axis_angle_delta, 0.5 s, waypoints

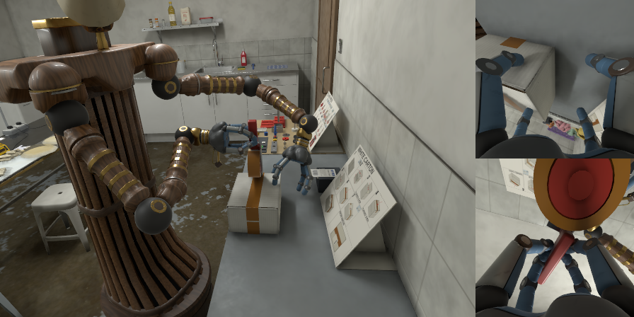R 552 187 1096, 93 37 -6, -29 82 49, 17, tips 0 -16 176, 20 15 174, 6 20 173, -12 -10 173. L 648 296 849, -14 -53 -84, 31 78 -54, 160, tips 0 90 179, 90 0 179, 0 -90 179, -90 1 179. Base. Camera 1067 -782 1544, -47 77 -43, 87 49 -7

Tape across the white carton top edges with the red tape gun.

right position: -1.7 4.7 0.3; rotation: -0.96 0.21 0.20 2.4; gripper: 0.1; thumb: 0.0 2.3 -1.6; index: -2.8 -3.5 -2.1; middle: 1.0 -3.2 -2.3; ring: 2.9 2.8 -2.3
left position: 0.1 -0.1 -0.5; rotation: 0.94 -0.24 0.26 2.0; gripper: 14.5; thumb: 0.0 0.0 0.0; index: -0.2 -0.1 0.0; middle: -0.3 1.4 0.1; ring: 0.0 0.0 0.0
base: 0.0 0.0 0.1
